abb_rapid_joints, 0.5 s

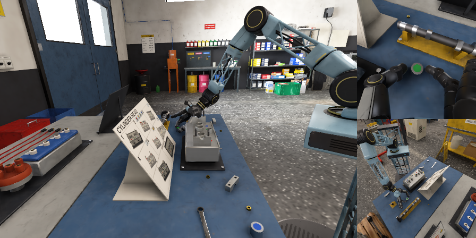R joints 15 52 12 104 91 33 -60, 832 103 30, 45 61 -65, 82 -56 4, 46, tips 0 -36 176, 30 122 159, 0 33 178, -30 122 159. Torso joints 548. Base. Camera 149 944 465, 60 -73 -33, -78 -62 -3
MoveAbsJ [14.9,51.7,11.8,103.7,91.0,33.4,-59.5], vmax, fine, tool0;
g_MoveTo 45.6;
Set_thumb [0.0,-35.7,176.0];
Set_index [30.3,122.2,159.2];
Set_middle [0.0,33.2,177.9];
Set_ring [-30.3,122.2,159.2];
Set_torso [548.5];
Set_base [0.0,0.0,0.0];

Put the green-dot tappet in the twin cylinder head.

g_MoveTo 30.4;
Set_thumb [0.0,-26.8,175.9];
Set_index [30.3,125.2,157.3];
Set_middle [0.0,25.4,177.8];
Set_ring [-30.3,125.2,157.3];
